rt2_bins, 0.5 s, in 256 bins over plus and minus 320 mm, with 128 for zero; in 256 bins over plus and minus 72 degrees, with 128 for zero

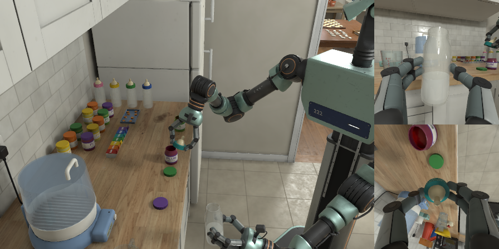R 550 -378 1058, 46 -3 -89, -53 79 -30, 40, tips 0 -30 145, 12 27 146, -12 28 146. L 673 -51 976, 51 -80 32, -83 -55 -5, 48, tips 0 32 145, 12 -33 146, -12 -32 146. Camera 1188 428 1753, -55 -66 -51, -77 64 0

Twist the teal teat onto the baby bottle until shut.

0 144 160 135 131 125 148 203 128 128 128 128 128 128 128 128 128 128 128 128 128 128 128 188 128 128 128 128 128 128 128 128 128
